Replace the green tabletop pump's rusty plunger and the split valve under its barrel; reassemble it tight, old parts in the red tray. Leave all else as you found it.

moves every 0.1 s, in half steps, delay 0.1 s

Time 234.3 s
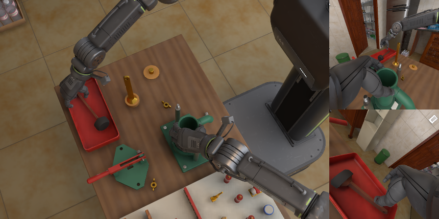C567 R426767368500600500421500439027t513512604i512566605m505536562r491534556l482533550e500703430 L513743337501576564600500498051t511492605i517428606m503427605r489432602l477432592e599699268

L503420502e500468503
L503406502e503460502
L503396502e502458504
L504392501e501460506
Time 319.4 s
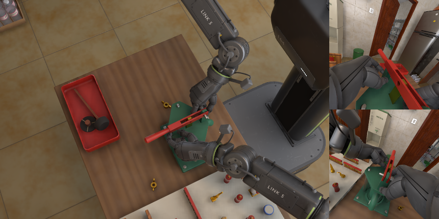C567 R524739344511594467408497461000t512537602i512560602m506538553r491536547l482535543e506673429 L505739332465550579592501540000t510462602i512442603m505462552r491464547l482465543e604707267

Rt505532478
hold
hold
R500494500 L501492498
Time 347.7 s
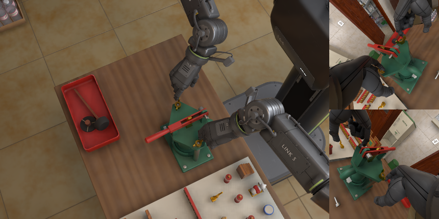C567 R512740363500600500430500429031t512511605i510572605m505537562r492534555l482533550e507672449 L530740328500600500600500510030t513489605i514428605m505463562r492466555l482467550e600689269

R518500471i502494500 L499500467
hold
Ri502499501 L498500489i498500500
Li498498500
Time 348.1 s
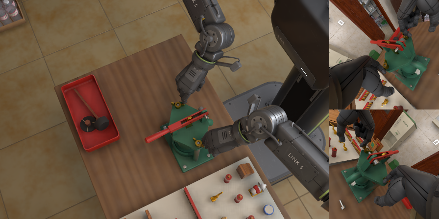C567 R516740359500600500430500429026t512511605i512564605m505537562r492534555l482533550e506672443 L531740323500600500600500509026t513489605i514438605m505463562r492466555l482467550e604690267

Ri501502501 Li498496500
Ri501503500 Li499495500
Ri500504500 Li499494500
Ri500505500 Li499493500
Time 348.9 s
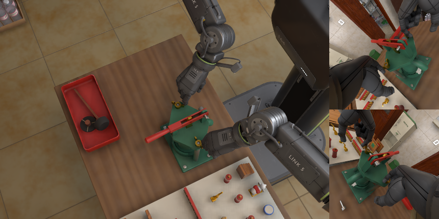C567 R516740359500600500430500428027t512511605i514565605m505537562r492534555l482533550e506672443 L531740322500600500600500510027t513489605i512434605m505463562r492466555l482467550e605690267

R480500476 L469500495
R474500478i499505500 L464500501
R468500489 L468500514e465490511
R466498500 L473500523
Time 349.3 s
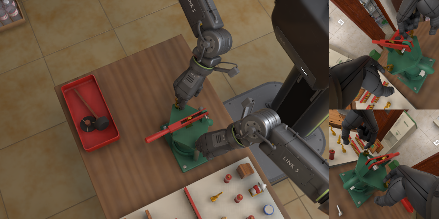C567 R513740355500600500430500428028t512511605i513567605m505537562r492534555l482533550e506672440 L527740321500600500600500510028t513489605i512432605m505463562r492466555l482467550e602690268

R465496517i499505500 L484496533
R472494529 L494494538
R484496535e504498538 L508494540i501498500
R496496536 L517496535
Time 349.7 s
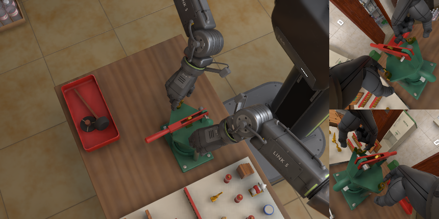C567 R508740356500600500430500428030t512511605i513570606m505537562r492534555l482533550e505673444 L523740324500600500599500510030t513489605i511429605m505463562r492466555l482467550e596688270

R507498535i499499500 L526496526i502502500
R515498531i499497500 L531498515i502504500
R521498523i499495499 L530498507i502506500
R523498517i500492499 L527498500i502508500
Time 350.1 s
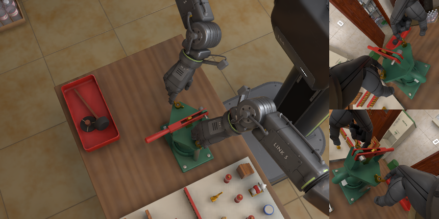C567 R507739361500600500430500428032t512511605i512575605m505537562r492534555l482533550e506673449 L526739329500600500600500510032t513489605i512425605m505463562r492466555l482467550e595688271

R523498512i500489500 L524498498i501512500
R523498509i500485500 L522498497i501516500
R521498505i501482500 L521498495i500519500
R519498504i501478500 L518498496i500522500
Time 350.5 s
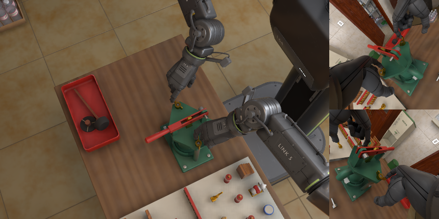C567 R509740363500600500430500429035t512511605i511580604m505537562r492534555l482533550e507672450 L528740328500600500600500510035t513489605i514419604m505463562r492466555l482467550e598688270

Ri502475500 Li500525500
Ri503474500 Li499528499
Ri504476499 Li499526498
R512498501i504475498 Li499527497
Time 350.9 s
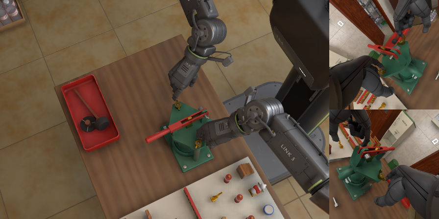C567 R510740363500600500430500429032t512511605i510575605m505537562r492534555l482533550e507672450 L529739328500600500600500509033t513489605i515424605m505463562r492466555l482467550e599688269

Ri504475497 Li499528497
Ri504475497 Li500528496
Ri504475497 Li500528496
Ri504475496 Li500528495
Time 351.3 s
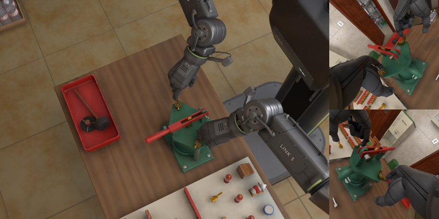C567 R510740363500600500430500429030t512511605i511572605m505537562r492534555l482533550e507672450 L529739328500600500600500509031t513489605i514427605m505463562r492466555l482467550e599688269

Ri504475496 Li500529495
Li500529494
Ri504475495 Li501529494
Ri501497500 Li501529494
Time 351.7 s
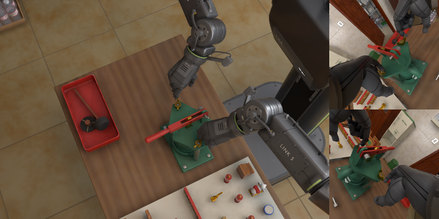C567 R511740364500600500430500429023t512511605i513557604m505537562r492534555l482533550e507672450 L529739329500600500600500509030t513489605i513430606m505463562r492466555l482467550e599688269

Ri498516504
Ri498519504 Li499490503
Rt500504500i498510501 Li498481505
R490498503t500502500i499504500 L492500507t500495500i499495504
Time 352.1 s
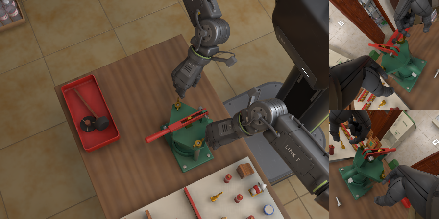C567 R512739363500600500430500428025t512511605i513561605m505537562r492534555l482533550e507672449 L531739327500600500600500510017t513489605i514455601m506463562r492466555l482467550e600688269

R482496501 L485498514t500493500i500501501
R477486501500502500500 L482488514t500492500i500505500
R480468500500504500500i499505500 L486476512t499493500i500506500
R497454500500508500500i498506500 L491464506499506502500t499494500
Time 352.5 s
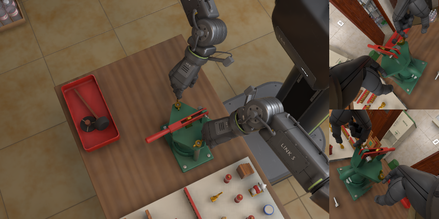C567 R510739363500600500430500428023t513513605i514561605m505537562r492534555l482533550e507673450 L529739329500600500600500510015t513483605i513446605m505463562r492466555l482467550e597688270

R519446501499512502500i499506500e516462495 L493462502499514502500t500495500
R540462502499518502500i500501500 L488460499500526500500t500495500e513482499
R555490503500520500500i500499500 L477458498500536500500t500495500e510484500
R563532502500524500500e499486440 L464458496500542500500t500495500e503488502
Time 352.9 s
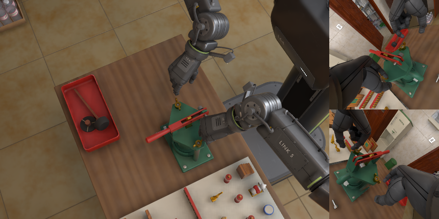C567 R511732363500600500426500433026t513513605i512567605m505537562r492534555l482533550e509668450 L527734330500600500600500503006t512476605i513452606m505463562r492466555l482467550e597685270

R566568501500530500500e502480410 L452460495502546501500t500496500i500501500e492494504
R562600503500536500500i500499500e506482380 L445464494502548501500t501495498i501506498l500500499
R556618504500538500500e511492359 L443468493502548501500t500497500i500501500l499500500
R548628503500536500500e512514351 L442472495499548502500i500499500l499500500
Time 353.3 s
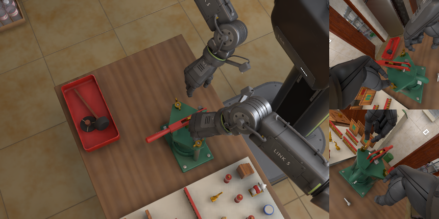C567 R521740363500600500416500445026t512513605i512566605m505537562r492534555l482533550e509664437 L520727329501600500598499478000t513470604i514454605m505463562r492466555l482467550e597684271

R538632503500528500500e505546365 L440474494499548502500l500500501
R529626504500518500500e496572390 L439478495499550502500l501500500
R521616505e491586421 L436480496500550503500
R514592505e491576449 L438482497500550503500
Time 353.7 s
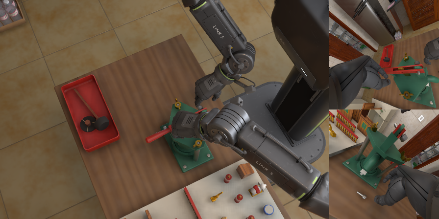C567 R528762363500600500408500461025t512513605i512566605m505537562r492534555l482533550e510670414 L510723327501600500588499452000t513469605i514453605m505463562r492466555l482467550e590684273

R508568503e495558466 L438486497500548503500
R505540504 L439490495499548502500
R503520502 L438498494500548500500
L444506496500546500500
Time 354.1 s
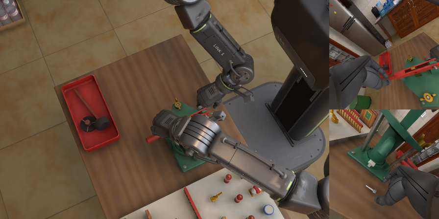C567 R530775363500600500408500462025t512513605i512565605m505537562r492534555l482533550e509680407 L499720326500600500571500430000t513469605i514453605m505463562r492466555l482467550e581687278

L454516499499542502500
L471522499499532502500
R502498501 L486522499499522502500
L494516501499514502500
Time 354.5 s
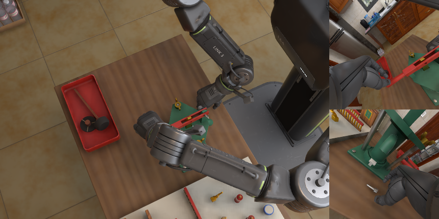C567 R530776364500600500408500462025t512513605i512565605m505537562r492534555l482533550e509681407 L490722325500600500552500414000t513469605i514453605m505463562r492466555l482467550e571691285

L499508502
hold
L502500501500500500500
hold
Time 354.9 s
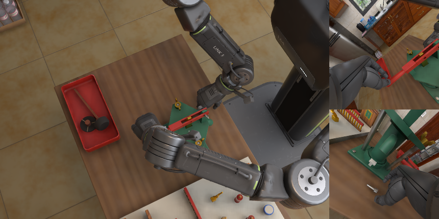C567 R530776364500600500408500462025t512513605i512565605m505537562r492534555l482533550e509681407 L489725325500600500546500411000t513469605i514453605m505463562r492466555l482467550e569693287

hold
R502510501t500504500i500496500
R503522502t500505500i500495500
R503534502t500505500i500495500
R503534502t500505500i500495500
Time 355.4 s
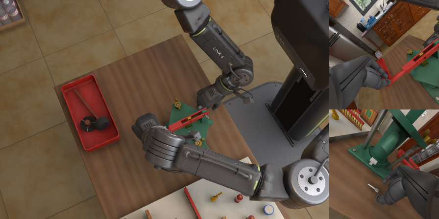C567 R530778364500600500408500462020t513517605i512562605m505537562r492534555l482533550e509682406 L489725325500600500547500411000t513469605i514453605m505463562r492466555l482467550e569693287

R502528501t500504500i500495500
R502518501t500504500i500495500
R502510501t500505500i500495500
Rt500505500i500494500
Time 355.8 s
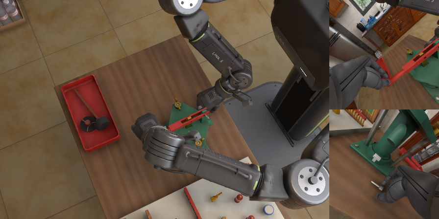C567 R530783364500600500408500462012t513521605i513556605m505537562r492534555l482533550e508687405 L489725325500600500547500411000t513469605i514453605m505463562r492466555l482467550e569693287

Rt500505500i501494500
Rt500505500i501494500
Rt500505500i501494500
Rt500502499i500498499
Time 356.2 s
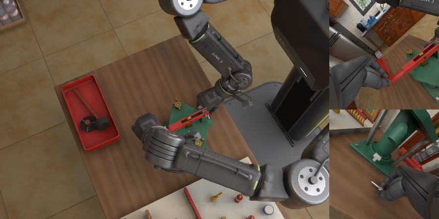C567 R530783364500600500408500462004t513527605i513551606m505537562r492534555l482533550e508688405 L489725325500600500547500412000t513469605i514453605m505463562r492466555l482467550e569693286

Rt501506498i501493498m500500499r500500499l501500499
Rt501510497i502489496m500500497r500500497l501500498
Rt501511496
Rt501512496i501489496m500500497l500500498
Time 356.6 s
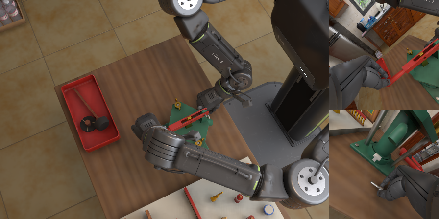C567 R530783364500600500408500462003t513527605i514549606m505537560r492534553l482533549e508688405 L489725325500600500547500412000t513469605i514453605m505463562r492466555l482467550e569693286

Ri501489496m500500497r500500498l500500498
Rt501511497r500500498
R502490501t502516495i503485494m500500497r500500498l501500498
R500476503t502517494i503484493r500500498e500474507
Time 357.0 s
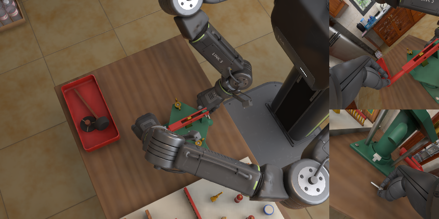C567 R530783364500600500408500462002t513528604i513549606m505537557r492534551l482533546e508688405 L489725325500600500547500411000t513469605i514453605m505463562r492466555l482467550e569693286

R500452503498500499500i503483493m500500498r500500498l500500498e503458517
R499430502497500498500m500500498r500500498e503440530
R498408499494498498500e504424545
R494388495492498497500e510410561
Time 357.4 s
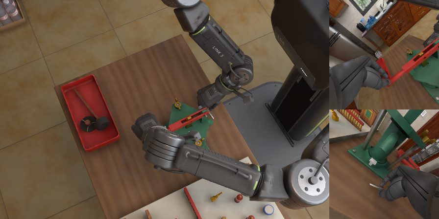C567 R530775364501600499408500462001t511529604i516548606m505537554r492534549l482533544e508682407 L489725325500600500547500411000t513469605i514453605m505463562r492466555l482467550e569693286

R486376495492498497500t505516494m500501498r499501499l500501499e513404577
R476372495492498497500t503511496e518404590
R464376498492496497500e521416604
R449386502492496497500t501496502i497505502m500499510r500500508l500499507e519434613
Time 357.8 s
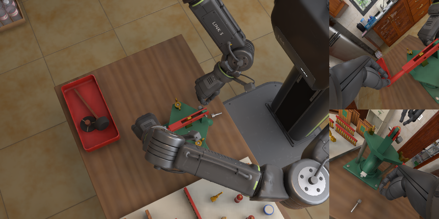C567 R527755362502600495408500461000t512535602i517541603m505538552r491534548l482534543e510667418 L489725325500600500547500411000t513469605i514453605m505463562r492466555l482467550e569693286

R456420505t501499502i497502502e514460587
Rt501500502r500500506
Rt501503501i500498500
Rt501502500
